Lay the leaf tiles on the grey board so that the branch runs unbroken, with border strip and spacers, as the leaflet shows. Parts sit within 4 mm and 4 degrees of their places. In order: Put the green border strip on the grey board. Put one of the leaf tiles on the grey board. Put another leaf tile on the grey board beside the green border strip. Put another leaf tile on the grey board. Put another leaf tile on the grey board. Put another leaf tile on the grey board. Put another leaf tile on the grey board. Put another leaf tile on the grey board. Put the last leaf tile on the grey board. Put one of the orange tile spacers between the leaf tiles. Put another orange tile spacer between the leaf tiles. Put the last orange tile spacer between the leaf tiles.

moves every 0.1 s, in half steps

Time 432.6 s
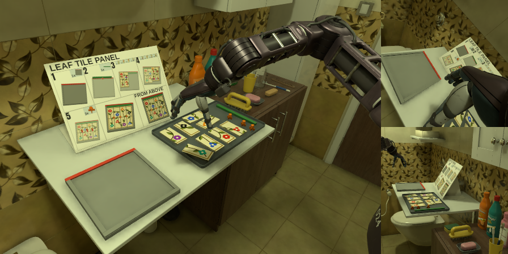C533 R505584390500600500409500542080t513490603i518589604m503590605r489590602l476588586e586535413

R500498497
R500492497
R500480497e502482501
R501464496e502464501
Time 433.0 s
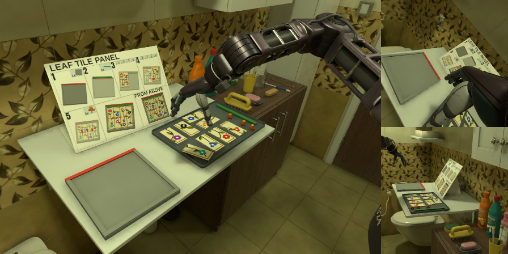C533 R505581390500600500409500542080t513490603i518589604m503590605r489590602l476588586e586533413

R501454496e502454501
R503456497e502456501
R501464498e502464501
hold
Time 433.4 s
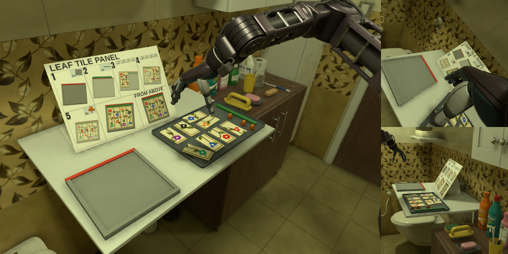C533 R505572390500600500409500542080t513490603i518589604m503590605r489590602l476588586e586524414

hold
R500498497
hold
hold
hold
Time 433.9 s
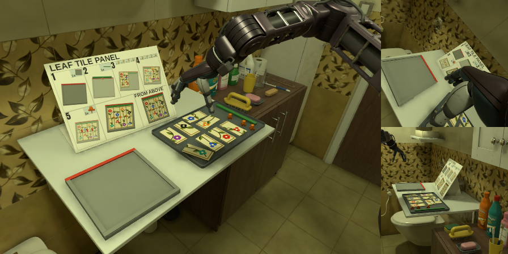C533 R505573390500600500409500542080t513490603i518589604m503590605r489590602l476588586e586524413

B506500506
B517501517
B529503529
B540505540
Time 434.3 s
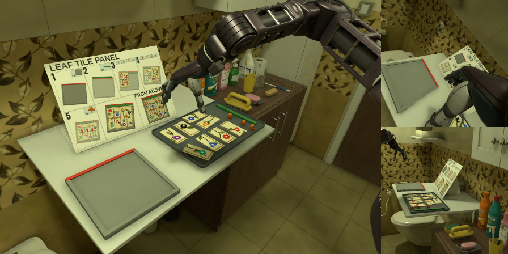C533 R496572387499600500407499538080t513490603i518589604m503590605r489590602l476588586e574524415

B550506548
B556507554
B558507557
B556507557
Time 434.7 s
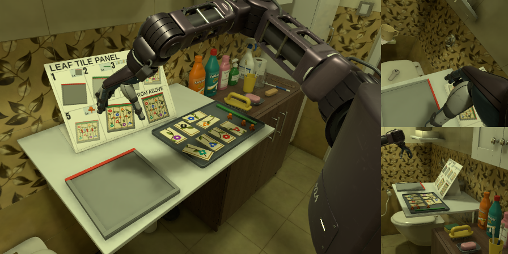C533 R460573375500600499403500523080t513490603i518589604m503590605r489590602l476588586e534524414

B552506552
B546506546
B537504537
B526503525
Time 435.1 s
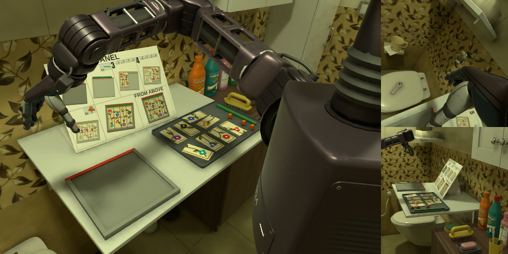C533 R431573359501600500400501509080t513490603i518589604m503590605r489590602l476588586e500524409

B513501512
hold
hold
hold
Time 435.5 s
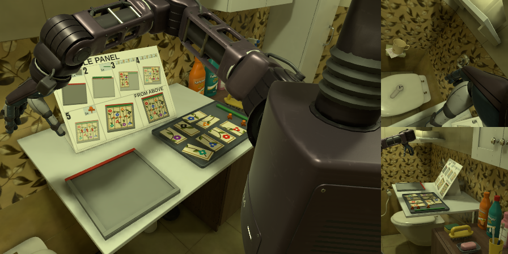C533 R428572357500600500400500507080t513490603i518589604m503590605r489590602l476588586e495524408

hold
hold
hold
hold
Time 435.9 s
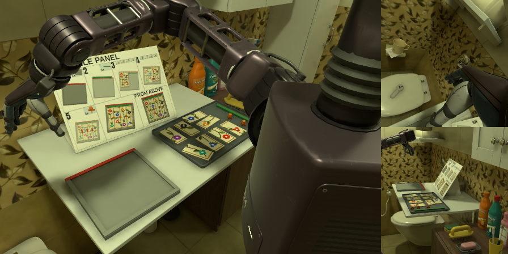C533 R427573357500600500400500507080t513490603i518589604m503590605r489590602l476588586e495524407

hold
hold
hold
E496501
E477504
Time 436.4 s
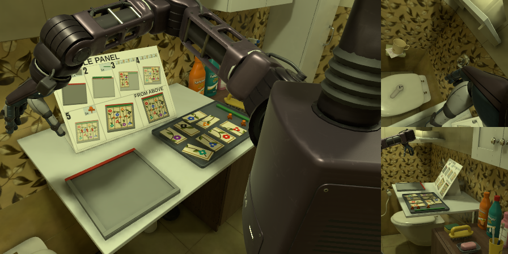C533 R427573357500600500400500507080t513490603i518589604m503590605r489590602l476588586e495524408

E445509
E411515
E387520
E378522
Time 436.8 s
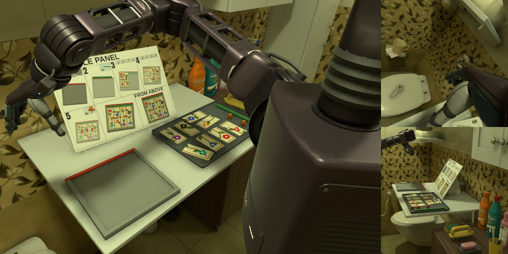C533 R427572357500600500400500507080t513490603i518589604m503590605r489590602l476588586e495524408

E389520
E416515
hold
hold
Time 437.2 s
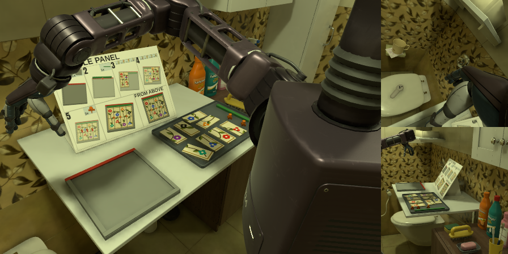C533 R428572357500600500400500507080t513490603i518589604m503590605r489590602l476588586e495524408

hold
hold
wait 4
Rr500496501
Ri501500500m501500500r500476499l501487505
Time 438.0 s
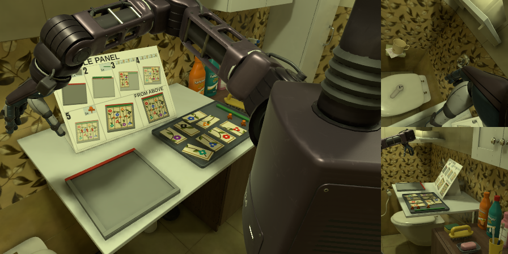C533 R428572357500600500400500507080t513490603i518589604m503590605r489589602l476588586e495524407

Ri502500500r501449481l504461502
Rm502500500r502451459l506447481
Rr503472456l505460461
Rr502493472l503484465
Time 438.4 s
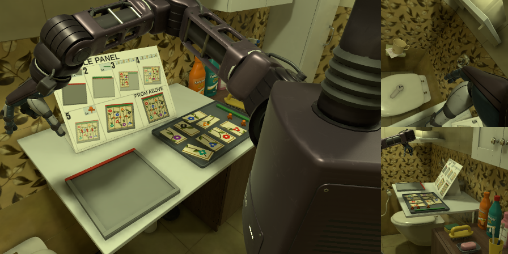C533 R428572357500600500400500507080t513490603i520589604m505590605r492534566l482533570e495524407

Rr500500490l501499483
Rr500500498l500502495
R501500503500502500500t500501500m500499500r500500499l500501497
R500504513500506500500
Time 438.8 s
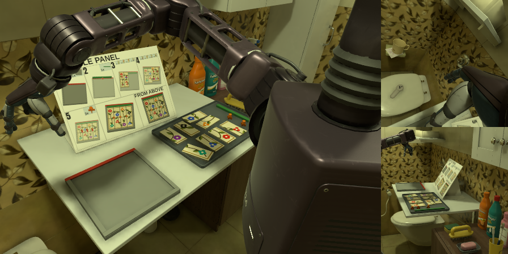C533 R427572357500600500400500507080t513490603i520589604m505589605r492534556l482533551e495524408

R498508531500512500500
R499514556500518500500
R500520578500526500500
R502526597500534500500
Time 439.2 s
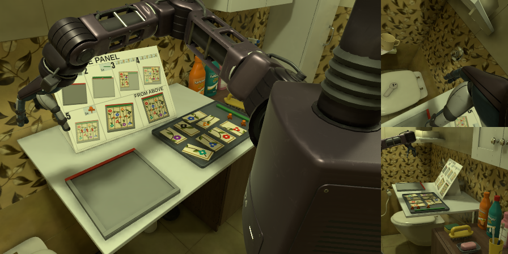C533 R427575368500600499402500520080t513490603i520589604m505589605r492534556l482533550e499527412

R508528607502536501500t500514501i500488501m500491500e540522532
R515528612502538501500t500516501i500485501m500488500e545520531
R521528612502538501500t500515501i500487500m500488500e548526532
R527528612500538500500t500513500i500489500m500488500e549528530
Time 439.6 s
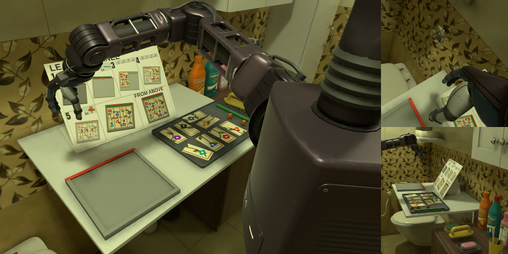C533 R429582392500600499411500546059t513505604i520575605m505578605r492534556l482533550e508532419

R532528609500538500500t500514500i500488500m500488500e548524526
R537528606503538499500t500514500i500488500m500488500
R544528606503538499500t500510500i500488500m500488500
R551528604502538501500t500503500i500495500m500490500
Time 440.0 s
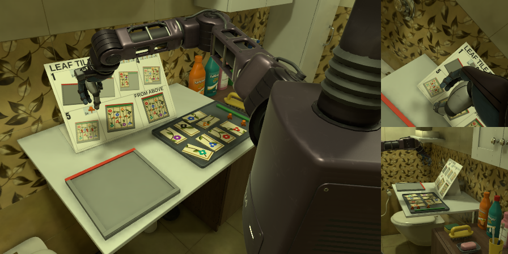C533 R437588416500600499427501568029t513520605i520561605m505563605r492534556l482533550e518538424

R554526601502538501500t500502500i500495500m500495500
R559526597502536501500t500502499m500499499
R564528594500536500500t501511497i500494498m500496498r500500498l500500499
R571528592501538498500t500502500i500498500m500498500r500500499l501500500
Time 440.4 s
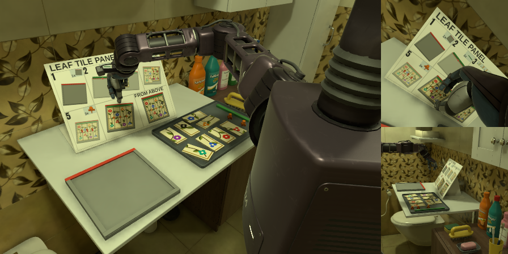C533 R449594437499600499448500585019t513524604i520555605m505557604r492534555l482533550e529544427

R576528590503538499500t501508498i500496499m500495499r500500499l500500499
R579528586502536501500t499495501i500503501m500501501r500500501l500500501
R584526579500536500500
R589526577500536500500m500502501
